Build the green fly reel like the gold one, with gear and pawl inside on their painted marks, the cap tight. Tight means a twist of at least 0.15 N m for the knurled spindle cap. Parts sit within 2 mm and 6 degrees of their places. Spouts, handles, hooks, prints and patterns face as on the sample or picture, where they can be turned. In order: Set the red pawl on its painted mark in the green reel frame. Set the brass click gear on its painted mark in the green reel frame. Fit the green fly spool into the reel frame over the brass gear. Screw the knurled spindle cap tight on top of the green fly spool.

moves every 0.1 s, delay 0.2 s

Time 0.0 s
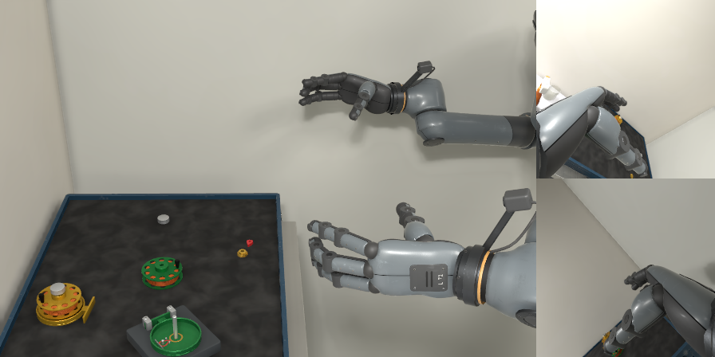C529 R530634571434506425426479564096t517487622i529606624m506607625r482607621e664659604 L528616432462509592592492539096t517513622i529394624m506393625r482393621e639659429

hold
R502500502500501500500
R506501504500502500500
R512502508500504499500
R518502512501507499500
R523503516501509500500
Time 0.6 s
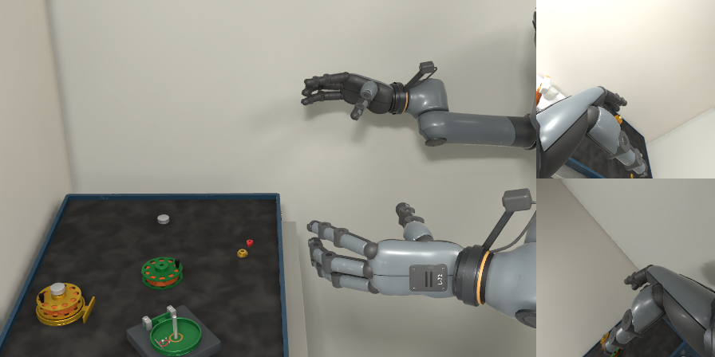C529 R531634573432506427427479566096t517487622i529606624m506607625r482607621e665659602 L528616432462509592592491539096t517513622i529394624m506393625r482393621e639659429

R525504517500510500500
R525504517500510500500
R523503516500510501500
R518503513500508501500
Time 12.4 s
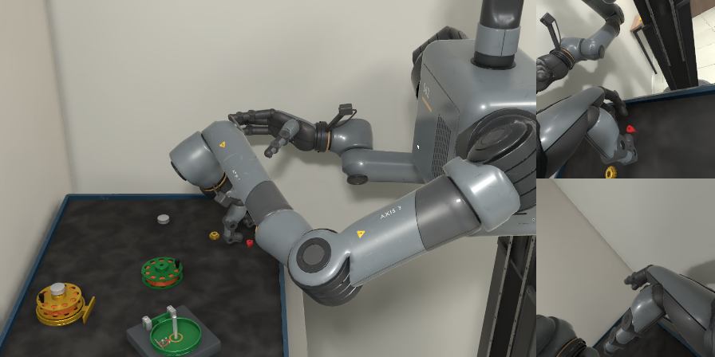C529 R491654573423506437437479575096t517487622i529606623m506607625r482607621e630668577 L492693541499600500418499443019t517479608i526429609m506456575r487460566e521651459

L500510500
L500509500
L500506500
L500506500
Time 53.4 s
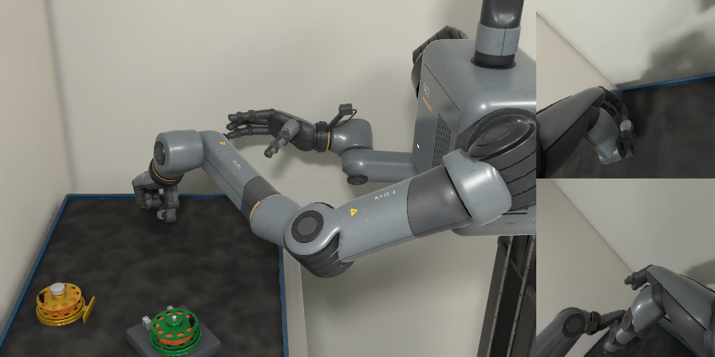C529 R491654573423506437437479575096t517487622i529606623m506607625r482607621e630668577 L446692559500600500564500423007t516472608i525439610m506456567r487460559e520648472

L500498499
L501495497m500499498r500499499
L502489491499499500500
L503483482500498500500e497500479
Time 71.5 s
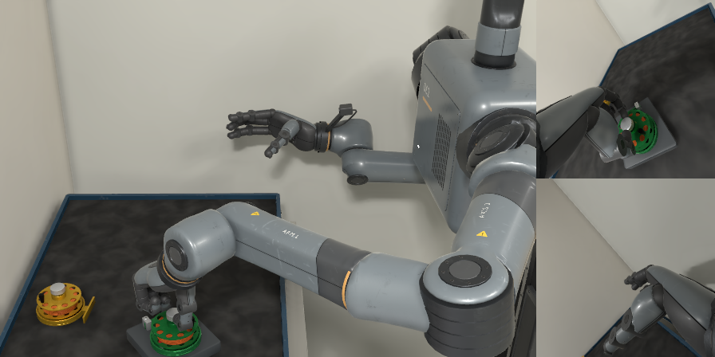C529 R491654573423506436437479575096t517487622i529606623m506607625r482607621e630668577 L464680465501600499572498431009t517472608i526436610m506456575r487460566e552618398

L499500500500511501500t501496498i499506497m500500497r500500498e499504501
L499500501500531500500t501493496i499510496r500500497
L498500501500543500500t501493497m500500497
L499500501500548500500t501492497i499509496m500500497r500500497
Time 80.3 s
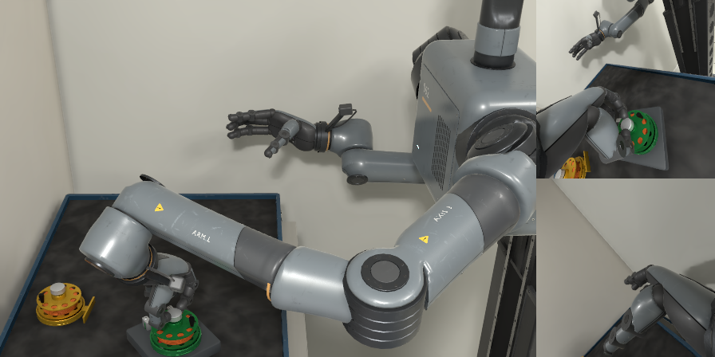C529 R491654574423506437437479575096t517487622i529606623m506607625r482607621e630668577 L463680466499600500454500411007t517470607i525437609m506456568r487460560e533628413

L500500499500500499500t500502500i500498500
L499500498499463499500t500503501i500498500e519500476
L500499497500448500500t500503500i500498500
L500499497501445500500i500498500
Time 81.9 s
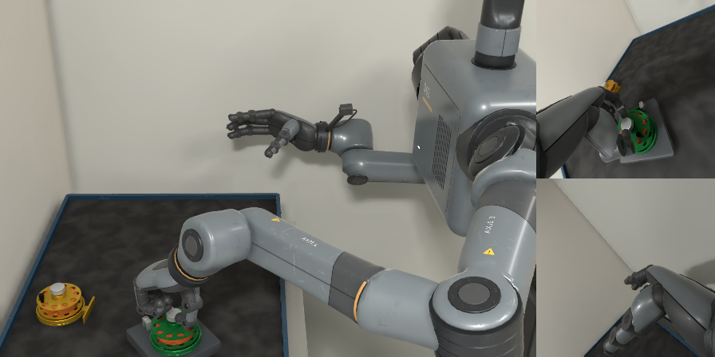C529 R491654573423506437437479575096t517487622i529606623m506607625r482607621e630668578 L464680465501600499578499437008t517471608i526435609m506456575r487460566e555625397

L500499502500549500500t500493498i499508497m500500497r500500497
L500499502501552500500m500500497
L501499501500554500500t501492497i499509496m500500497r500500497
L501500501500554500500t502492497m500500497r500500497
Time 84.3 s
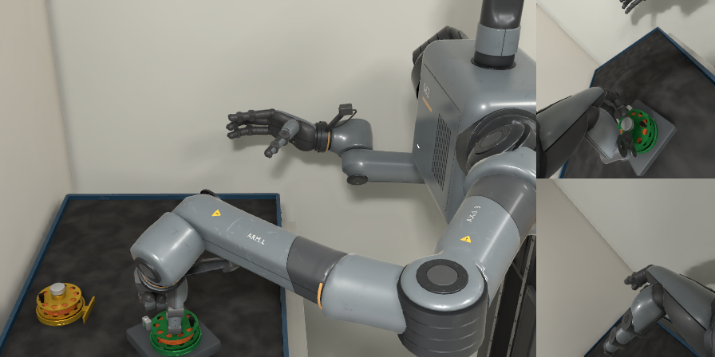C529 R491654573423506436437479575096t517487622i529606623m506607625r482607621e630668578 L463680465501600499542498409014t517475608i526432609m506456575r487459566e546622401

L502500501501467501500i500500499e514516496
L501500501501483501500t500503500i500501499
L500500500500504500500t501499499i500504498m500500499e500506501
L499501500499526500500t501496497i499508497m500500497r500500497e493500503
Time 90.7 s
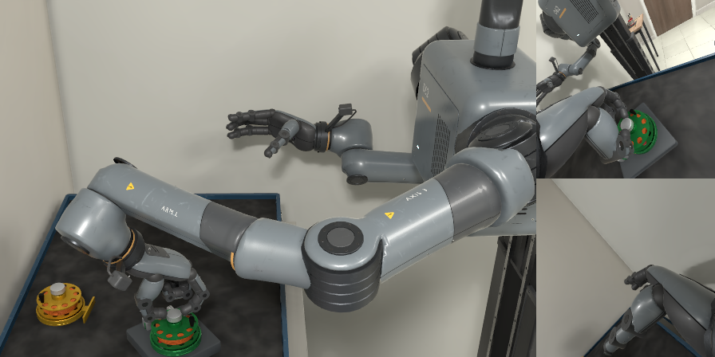C529 R491654574423506437437479575096t517487622i529606623m506607625r482607621e630669577 L464680466500600500415500448008t516470607i526435609m506456569r487460561e522625425

L500500500500497500500m500500501r500500501
L499500501500480500500t501502501m500500503r500500503
L498500501500459500500m500500504r500500504e522501472
L499500498500448500500m500500504r500500504
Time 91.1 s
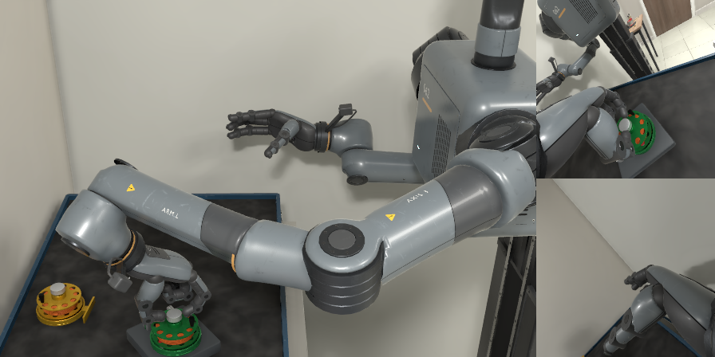C529 R491654574423506436437479575096t517487622i529606623m506607625r482607621e630669578 L464680466500600499421500438012t516473607i526433609m506456570r487460562e523626423

L500500497501445500500t501501500r500500503
L500499498501444501500m500500502e539494462
L499499499501445501500
L500499499501448501500
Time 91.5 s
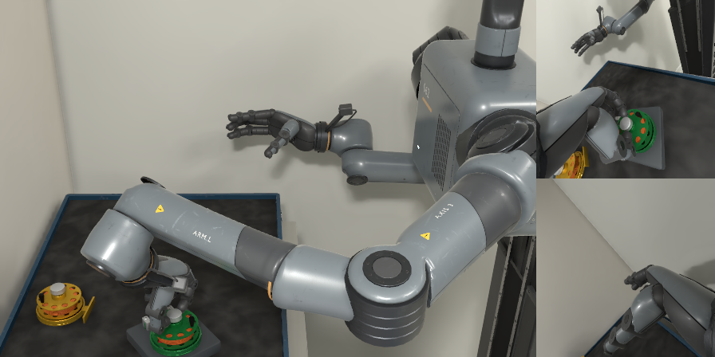C529 R491654573423506436437479575096t517487622i529606623m506607625r482607621e630668578 L463681465500600499478499402013t517474608i526432609m506456574r487460566e533626412

L500500499501450500500
L501500499501453500500t500495500i500505500
L502500499501456501500
L502500501501461501500i500505500e518511493
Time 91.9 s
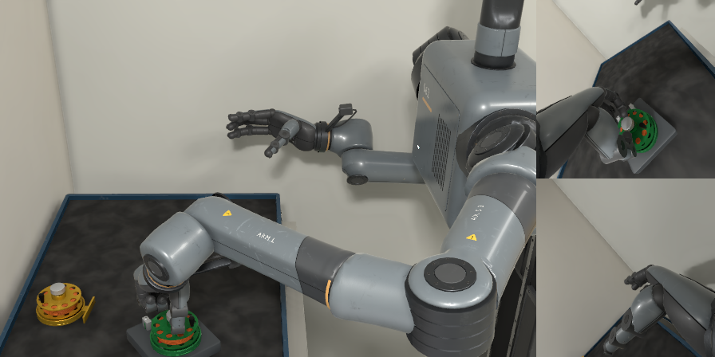C529 R491654573423506436437479575096t517487622i529606623m506607625r482607621e630669578 L463680465501600499551498414013t518475607i526433609m506456575r487460566e548621400

L501500501501476501500i500499499
L500500500501494501500t501500499i500503498
L499501500500517500500t501495497i499508496m500500497r500500498e496488500
L498501501499534500500t502490495i499513494r500500497
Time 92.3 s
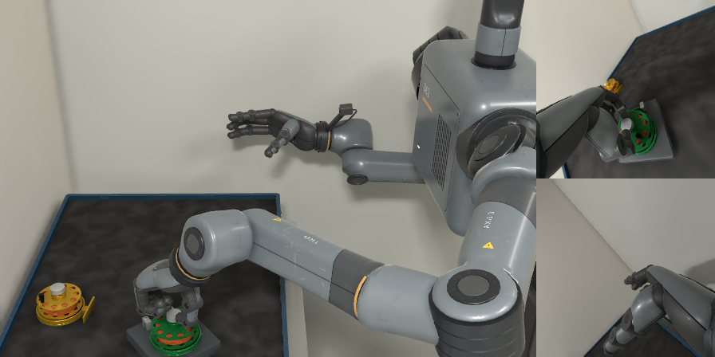C529 R491654573423506436437479575096t517487622i529606623m506607625r482607621e630668578 L464680465501600500583499445008t517471608i526435609m506456575r487460566e555622397

L498500501499543500500t501489495i499514493m500500497
L499500501500546500500t501487495m500500497r500500497
L500500501501549500500m500500497r500500497
L500500501501552500500i499514493m500500497
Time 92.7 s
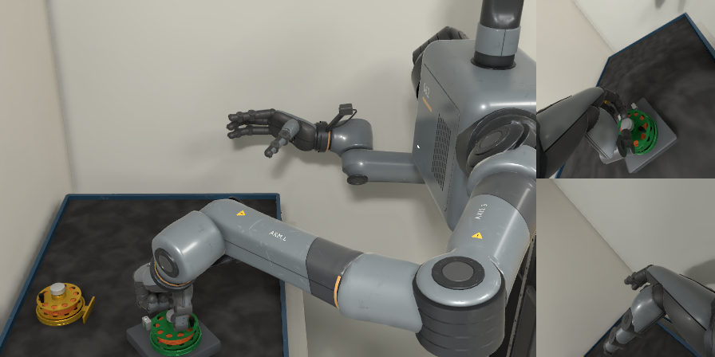C529 R491654574423506437437479575096t517487622i529606623m506607625r482607621e630668578 L463680465501600499547499412007t517471607i525437608m506456572r487460564e550620399

L500500501500554500500m500500497r500500497
L500500500500555500500e461504535
L501500500500555500500t503488495m500500497r500499497
L501500499500555500500
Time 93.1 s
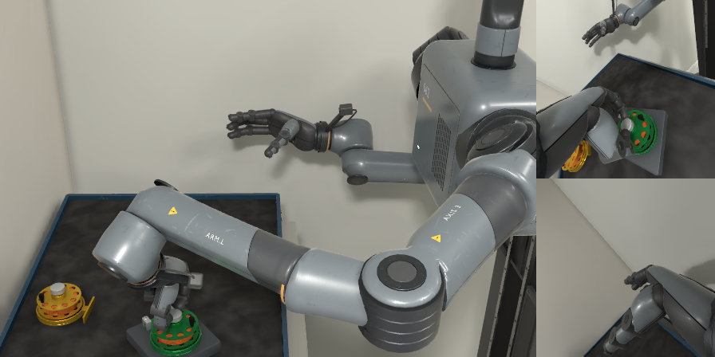C529 R491654574423506437437479575096t517487622i529606623m506607625r482607621e630668578 L463680466500600500474500404007t516470607i525437609m506456568r487460560e537625409

L501500498500549500500m500500497r500499498
L501500498499528500500
L500500498499509500500
Lm500499499r500499499
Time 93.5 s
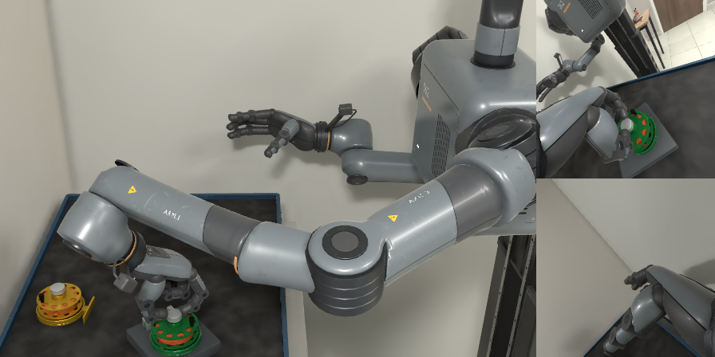C529 R491654574423506437437479575096t517487622i529606623m506607625r482607621e630668577 L464680467500600500416500446007t516470607i525437609m506456565r487459558e523626424

hold
Lt503492497i499510496
L500500497500501500500t501498499i500502499m500501500r500501500
Lt500501500i500499500r500501501
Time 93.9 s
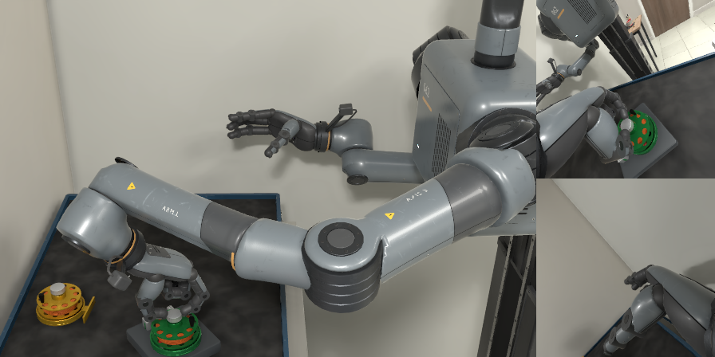C529 R491654574423506437437479575096t517487622i529606623m506607625r482607621e630668577 L464680466500600500415500448007t515470607i525437609m506455564r486458557e522625425

L500501498500500500500t500502500i500498500
L499501499500493500500t500503500i500498500e504498495
L499500499500473500500t500504500i500497500
L499499499500454500500i500497500
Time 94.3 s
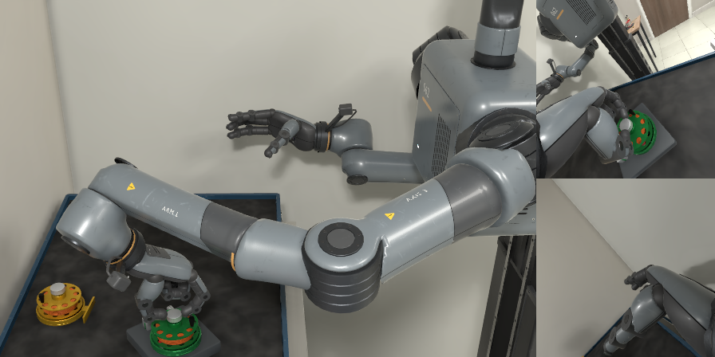C529 R491654573423506436437479575096t517487622i529606623m506607625r482607621e630668577 L464680466500600500415500447008t515471607i526435609m506456564r487459557e522625425

L499500499501446500500e532499462
L499499499501445500500
L500499499501445500500t501501501m500500505r500501504
L500499499501446500500m500500506r500501505
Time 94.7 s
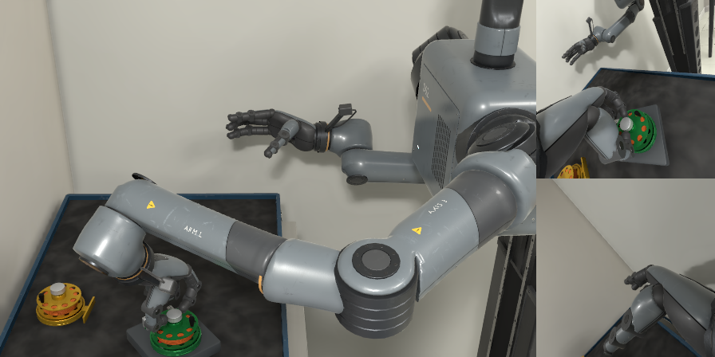C529 R491654573423506436437479575096t517487622i529606623m506607625r482607621e630668578 L463680465500600499465499406013t515474607i526432609m506456564r487459557e531625414

L500500499501448501500t501501500m500500506r500501505
L500500499501451501500t502498500i500503500m500500507r500500506e530483480
L502500499501454501500t501495500i499505500
L502500500501457501500i500505500m500500504e519500491
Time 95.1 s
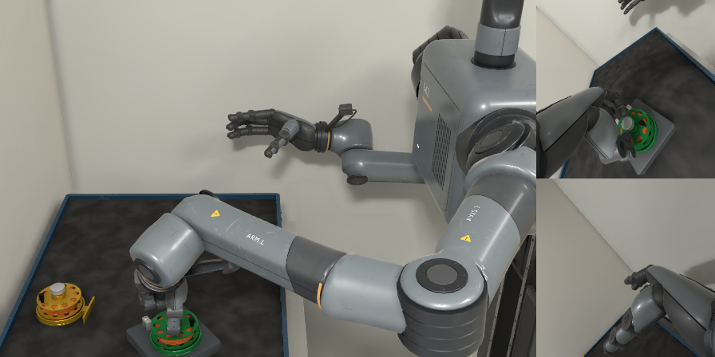C529 R491654573423506436437479575096t517487622i529606623m506607625r482607621e630668578 L463681465501600499541499409014t516475608i526432609m506456570r487460562e546622401

L502500501501465501500i500500499e515515495
L501500500501481501500
L500500501500502500500t501499499i500505498
L499500501500523500500t501494497i499511496m500500497r500500497e490487503
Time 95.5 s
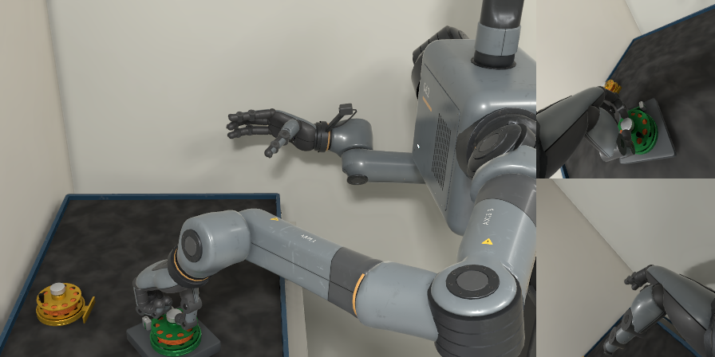C529 R491654574423506436437479575096t517487622i529606623m506607625r482607621e630668578 L464680465500600500583500444008t517471608i526435609m506456575r487459566e554621397

L498500501500537500500t502489494i499515493
L499500501499544500500m500500497
L500500501500547500500t502487494i499514493m500500497r500500497
L500499501501549500500t502487495m500500497
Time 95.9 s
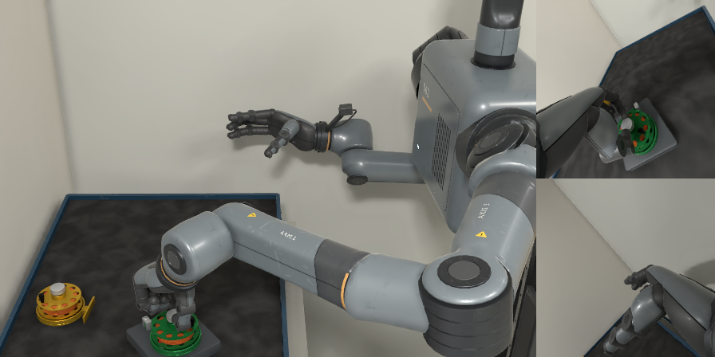C529 R491654574423506437437479575096t517487622i529606623m506607625r482607621e630668577 L463680465500600499558499418007t517470607i525437608m506456572r487459564e552619398

L500499501500552500500m500500497r500500497
L501500501500554500500m500500497r500500497
L501500500500555500500e461504536
L501500500499555500500m500500497r500499497
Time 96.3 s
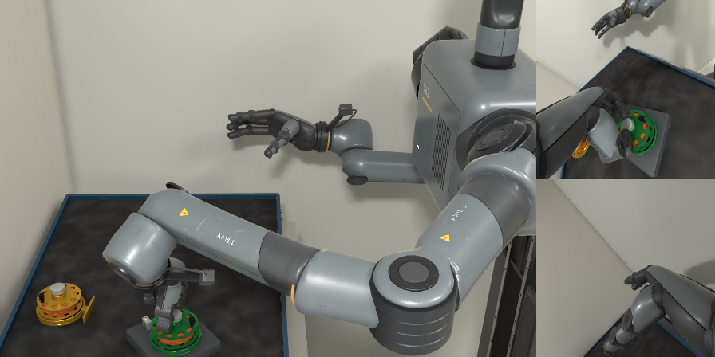C529 R491654573423506437437479575096t517487622i529606623m506607625r482607621e630668577 L463680466500600500487500401006t516470607i525437609m506456569r487459561e539624406

L502500499499555500500
L501500498499542500500m500500497
L501500498499521500500m500499498r500499499
L500500497
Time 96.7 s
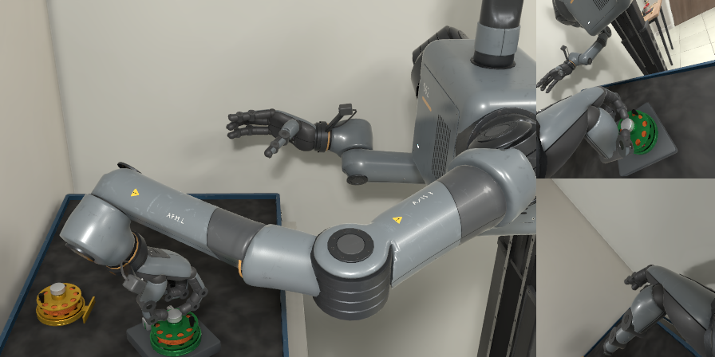C529 R491654574423506437437479575096t517487622i529606623m506607625r482607621e630668577 L464680467500600500420500440006t516470607i525437609m506456566r487459558e524625422

L500500497500500500500
hold
Lt502494497i499508496
L500500497500500500500t501500500i500501500
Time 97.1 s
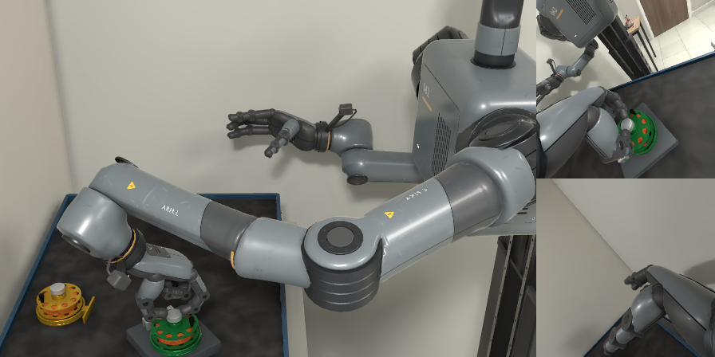C529 R491654574423506437437479575096t517487622i529606623m506607625r482607621e630668577 L464680467500600500414500449007t516470607i525437609m506455564r486458557e522625425

Lt500501500i500499500
L500500497500499500500t500502500i500498500
L499501498500486500500t500503500i500498499
L499501500500465500500t500504500i500497500e515499477
L499500500500451500500i500497500
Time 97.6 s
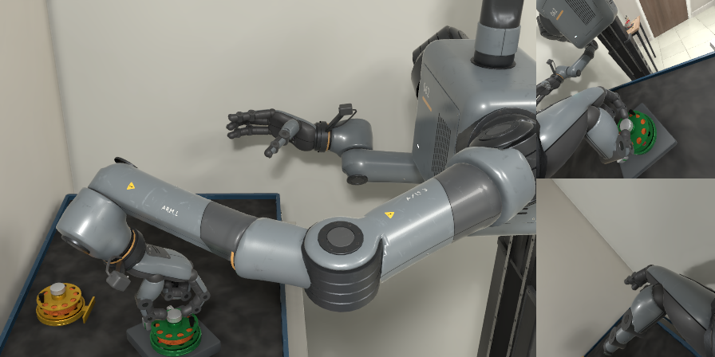C529 R491654573423506436437479575096t517487622i529606623m506607625r482607621e630668577 L464680466500600500415500447009t516471607i526435609m506455564r486458557e523625424

L499499499501446500500i500497500
L499499498501444500500t502495500i500501500m500501511r500502510
L499499499501444500500t502495500i500501500e539489465
L500499500501457500500i500501500
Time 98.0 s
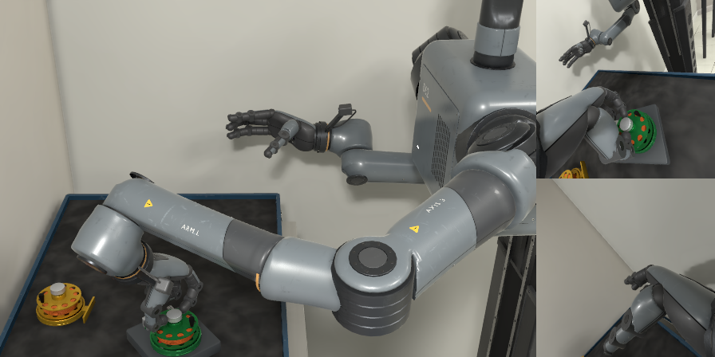C529 R491654573423506436437479575096t517487622i529606623m506607625r482607621e630668578 L463681465500600499471499404014t516474607i526431609m506455564r487458557e536625409

L501499501501480501500
L500500502501507501500i500499500
L499500501500533500500t500504500i500501500
L499500502500549500500t500501499i499504498m500500499r500500499
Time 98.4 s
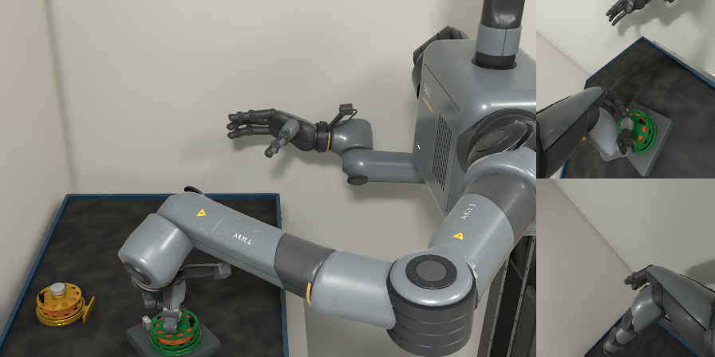C529 R491654573423506436437479575096t517487622i529606623m506607625r482607621e630668578 L464680465500600499517499401008t517470607i526433609m506456575r487460567e542622404

L500501503500554500500t501495497i499510496m500500497r500500497
L502500502500555500500t502488495i499514494e463501538
L503500500499555500500t501488495m500500497r500500497
L502499499499543500500t501490496i499510495m500500497r500500497
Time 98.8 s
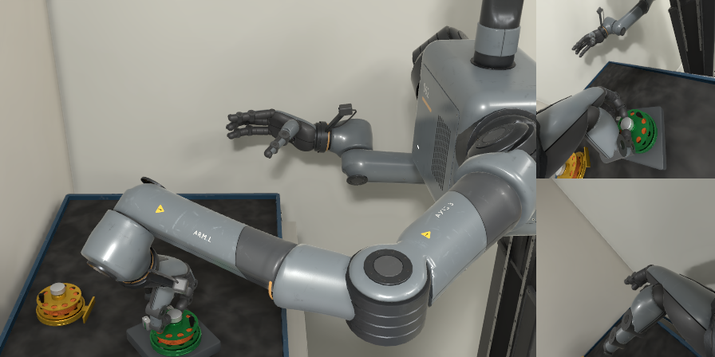C529 R491654573423506437437479575096t517487622i529606623m506607625r482607621e630668577 L463680466499600500459500409008t518470607i526435608m506456574r487460566e531626413

L501499498499521500500i499510495m500500497r500500497
L501500497t502488495i499512494m500500497r500500497
Lt502487495i499513494m500500497r500500497
Li499514493m500500497
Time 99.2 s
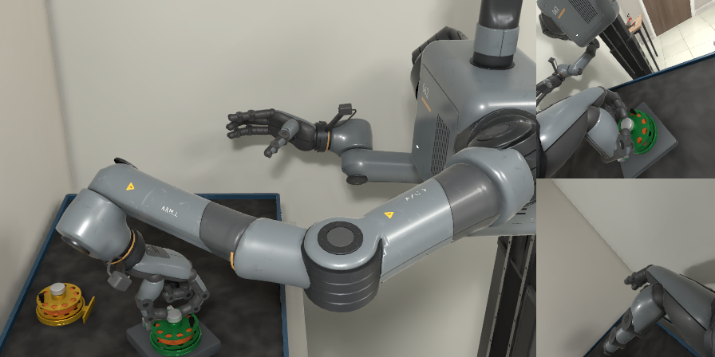C529 R491654574423506437437480575096t517487622i529606623m506607625r482607621e630669578 L464680466500600500415500448007t517469607i526436608m506456570r487460562e522625425

Lt501493497i499507497m500500499r500500499
L501501498500500500500t500500499i500500499m500500502r500500502
Lt500501500i500499500r500500502
L501501499t500502500i500498500
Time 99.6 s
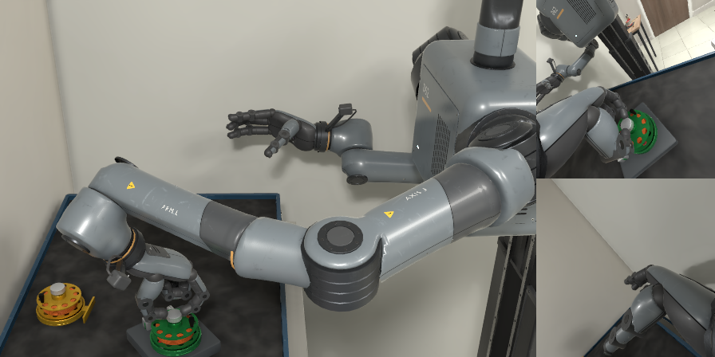C529 R491654574423506437437479575096t517487622i529606623m506607625r482607621e630669578 L464680466500600500415500448006t516469607i526436609m506456567r487460559e522625425

L500501500500490500500t500503500i500497500
L499500501500475500500t501503500e511499484
L499500500501463500500i500499500
L499499499501459500500t501502500m500500502r500500502
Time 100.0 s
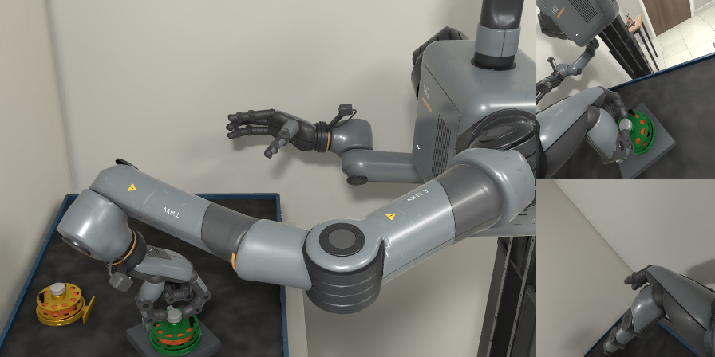C529 R491654573423506436437479575096t517487622i529606623m506607625r482607621e630669578 L464681466500600499417499444009t516471607i526434609m506456569r487460561e522625424

L499499499501459500500m500500504r500500504
L499499500501459500500t500502500m500500505r500500504e527495472
L500500500501468500500t500502501r500500503
L501500500501484500500i500499500r500500502
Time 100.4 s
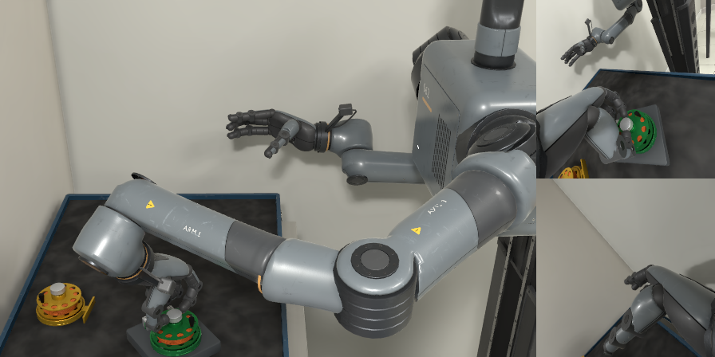C529 R491654573423506436437479575096t517487622i529606623m506607625r482607621e630668578 L463681466500600499460499408012t517473607i526433609m506456571r487460563e532625413

Lm500500501
Lr500500501
L499500500t500495500i499505500
hold
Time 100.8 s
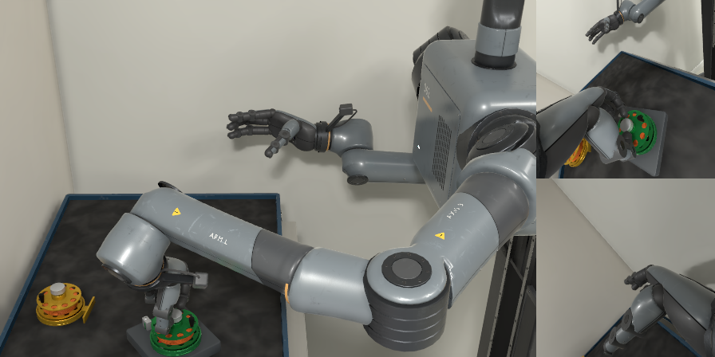C529 R491654573423506436437479575096t517487622i529606623m506607625r482607621e630668578 L464680466500600500489500401014t517475608i526432609m506456574r487460566e538624407

hold
Li500499500
Lt501500499i500503499
L500500500t501492496i499510495m500500497r500500498
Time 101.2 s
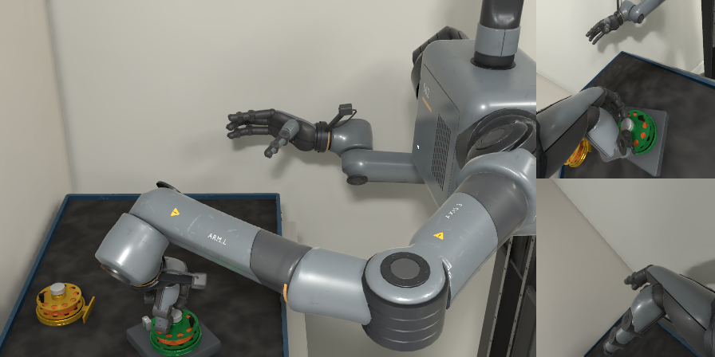C529 R491654573423506437437479575096t517487622i529606623m506607625r482607621e630668578 L463680466500600500488500401008t517471608i526436609m506456575r487460566e537624408

Lt503486493i499517491r500500497
Lt502484493i499517491m500500497
L500500500500504500500t503483492i499518490m500500497r500500497
L500500500500510500500m500500497r500500497
L501500500500517500500m500500497
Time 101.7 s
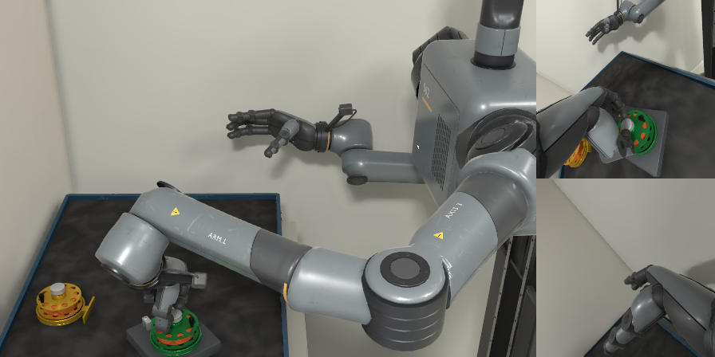C529 R491654574423506437437479575096t517487622i529606623m506607625r482607621e630668578 L463680466500600500488500401007t517470607i525437609m506456572r487460564e537624408

L501500500500522500500t502483492m500500497r500500497
L501501500500525500500
L501501500499527500500m500500497r500499497
L502501500499527500500
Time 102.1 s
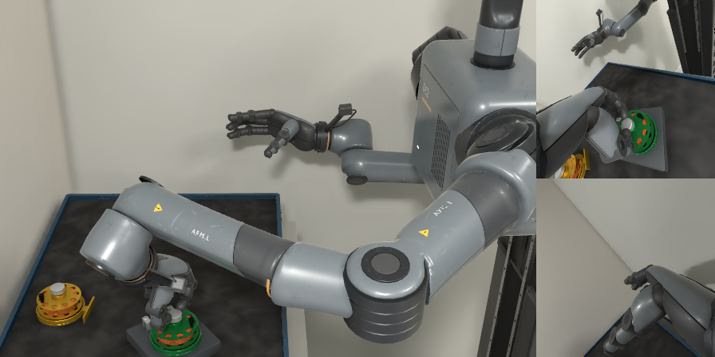C529 R491654574423506437437479575096t517487622i529606623m506607625r482607621e630668577 L463680466500600500462500407007t518470607i525437609m506456568r487460560e533625412

L501501499500527500500m500500497r500499498
L501501499500526500500
L501501499500526500500e487495517
L501501498500521500500m500499499r500499499
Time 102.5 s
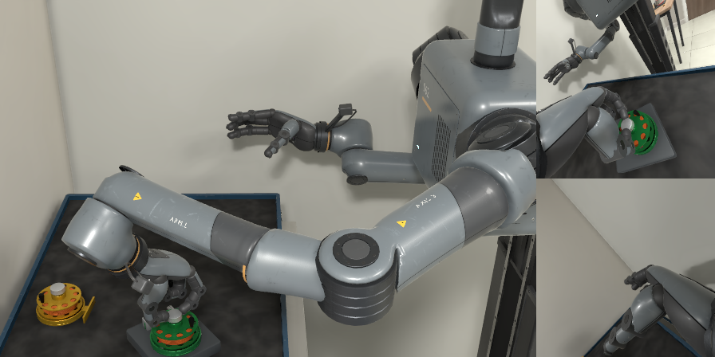C529 R491654574423506437437479575096t517487622i529606623m506607625r482607621e630668577 L464680467500600500429500430007t518470607i525437609m506456565r487459558e526626420

hold
hold
hold
L500501498500501501500t500491496i499510495
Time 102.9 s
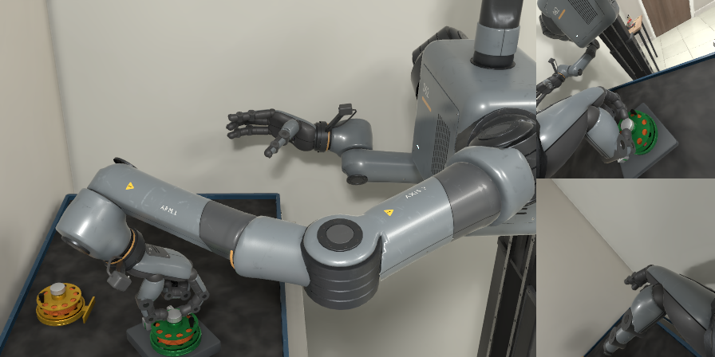C529 R491654574423506437437479575096t517487622i529606623m506607625r482607621e630668577 L464680467500600500415500447007t518470607i525437609m506455563r486458557e522624425

Lt501500500i500501500
Lt500501500i500499500
L500501498500497500500t500502500i500498500
L500501499500483500500t500502500i500497500
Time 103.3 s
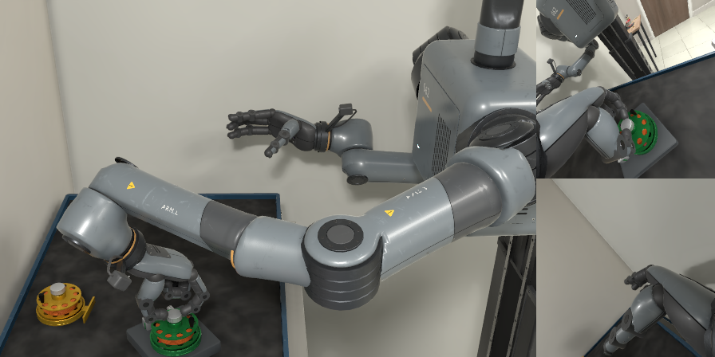C529 R491654574423506437437479575096t517487622i529606623m506607625r482607621e630668578 L464680466500600500414500448008t518471607i525437609m506455563r486457557e522624425

L499500500500467500500t500503500i500497500
L499499500500460500500t500503500i500497500
L499499499501462500500t500501500
L500499500501476500500t500501500m500501505r500502504
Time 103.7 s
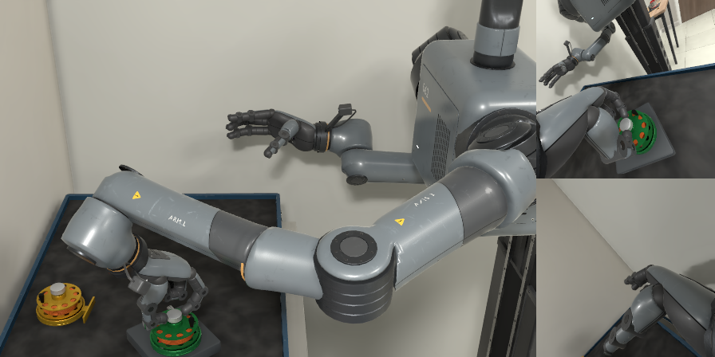C529 R491654573423506436437479575096t517487622i529606623m506607625r482607621e630668578 L464681466500600499441499419013t518474607i526433609m506455563r486457557e528625417

L500499501501491500500m500500506r500502506
L499500501500498500500m500500506r500502508
Lt500497500i500503500m500500508r500501507
Lt499495500i499505500
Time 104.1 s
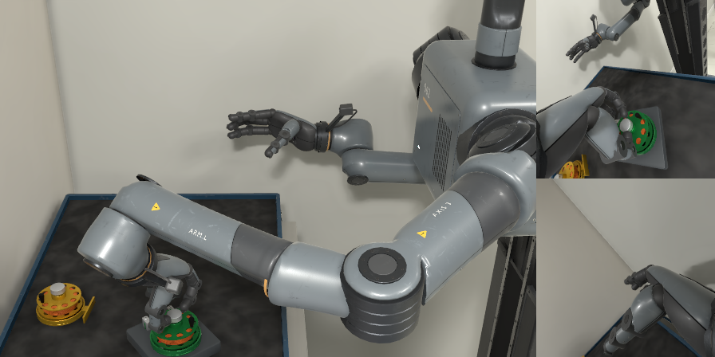C529 R491654573423506436437479575096t517487622i529606623m506607625r482607621e630668578 L464680466500600500460500408014t518475607i526432609m506456569r487460562e532626413

hold
Li500505500
Lt500503500i500501499
Lt501496498i499507496m500500498r500499499
